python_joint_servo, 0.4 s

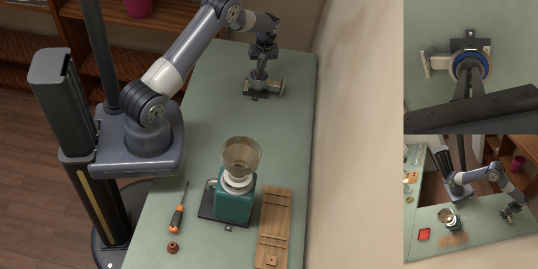R joints -42 67 54 0 60 -48, 505 397 108, -1 -1 -100, -100 0 1, 8. Torso joints 584. Base. Camera 179 -751 1164, 5 61 -79, 100 -6 1
arm.servo_j([-0.727, 1.171, 0.934, 0.002, 1.048, -0.845])
arm.gripper.move(0.008)
torso.move(0.584)
base.move(0.000, 0.000, 0.000)

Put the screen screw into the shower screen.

arm.servo_j([-0.727, 1.177, 0.936, 0.004, 1.038, -0.244])
arm.gripper.move(0.000)
